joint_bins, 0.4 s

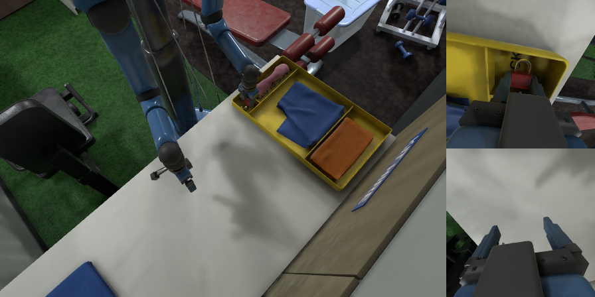R joints 21 -3 112 2 -103 -103, 410 -337 158, 10 0 -99, 98 -14 10, 94. L joints -12 -22 103 0 -81 -78, 280 172 18, 0 0 -100, -100 0 0, 39. Torso joints 812. Base. Camera 783 -437 1206, -31 26 -91, 70 71 -4

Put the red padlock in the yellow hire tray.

128 128 128 128 128 128 255 128 128 127 128 128 128 153 128 128 128 128
